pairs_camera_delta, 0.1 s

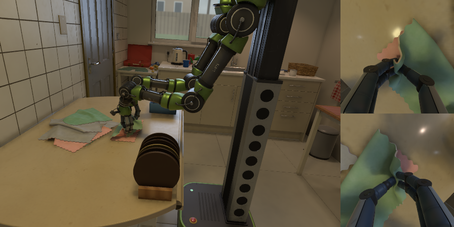R -228 25 1337, 12 85 51, 74 -42 53, 0, tips 0 -10 146, 12 5 147, -12 6 148. L -238 94 1162, 10 98 18, -66 -7 75, 0, tips 0 8 146, 12 -5 148, -12 -6 147. Base. Camera 1342, 6 -93 -36

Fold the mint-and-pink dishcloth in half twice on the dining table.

R: position x=-7 y=+7 z=+1 rotation rx=-1.0 ry=-0.5 rz=+1.0 grip=+1 thumb thumb_x=+0 thumb_y=+25 thumb_z=-13 index index_x=+0 index_y=-17 index_z=-9 middle middle_x=+0 middle_y=-22 middle_z=-11 | L: position x=-6 y=+5 z=+5 rotation rx=+1.4 ry=-0.3 rz=+1.1 thumb thumb_x=+0 thumb_y=-24 thumb_z=-13 index index_x=+0 index_y=+20 index_z=-10 middle middle_x=+0 middle_y=+17 middle_z=-9
